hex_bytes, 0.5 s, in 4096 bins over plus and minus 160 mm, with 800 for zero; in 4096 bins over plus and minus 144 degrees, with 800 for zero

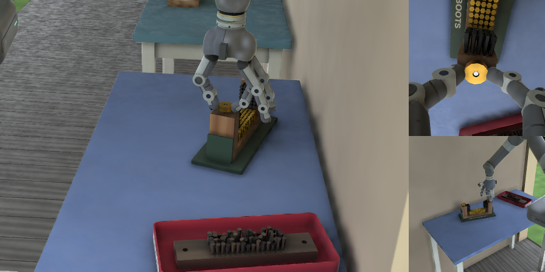R 70 578 1286, 0 100 0, 96 0 -28, 26, tips 0 -27 175, 30 95 176, 0 22 177, -30 95 176. Camera 729, 2 46 89, 100 -4 0

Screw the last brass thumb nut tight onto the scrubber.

7F38018027FB803B3AEE3800800800800800800800800800800800800
